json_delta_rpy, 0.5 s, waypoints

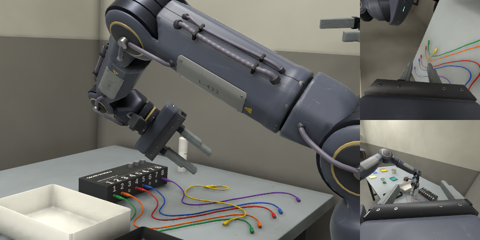R 454 -14 404, 21 97 -9, 96 -19 22, 110. L 475 266 130, -28 -77 -57, 25 51 -82, 38. Camera -393 596 371, 94 -31 -17, -30 -95 5

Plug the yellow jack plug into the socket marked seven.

{"right": {"position": {"x": -0.1, "y": -0.2, "z": 0.0}, "rotation": {"roll": 0.1, "pitch": -0.1, "yaw": 0.1}}, "left": {"position": {"x": 80.0, "y": -47.3, "z": -31.3}, "rotation": {"roll": 23.0, "pitch": -9.6, "yaw": -27.5}, "grip": 0.26}}
